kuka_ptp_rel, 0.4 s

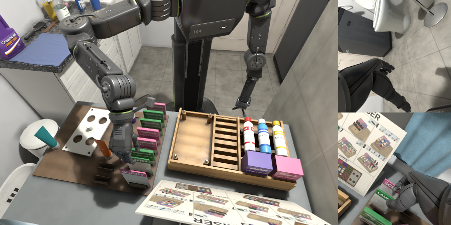R joints 80 75 -85 101 59 -57 63, 559 -396 932, 8 15 -99, 91 -41 1, 13, tips 13 21 104, 13 57 105, 5 36 62, -9 33 55, -18 33 50. L joints 14 14 -109 21 66 -54 136, 83 318 392, -47 -15 -87, 25 -97 3, 81, tips 13 10 103, 18 -89 104, 3 -90 105, -11 -90 102, -24 -88 86. Torso joints 682. Base. Camera 822 -338 1428, -62 12 -78, 24 97 -4

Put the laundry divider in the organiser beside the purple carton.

R: PTP_REL {A1 -1.43, A2 -0.30, A3 -0.52, A4 -1.19, A5 0.04, A6 2.03, A7 -0.55}
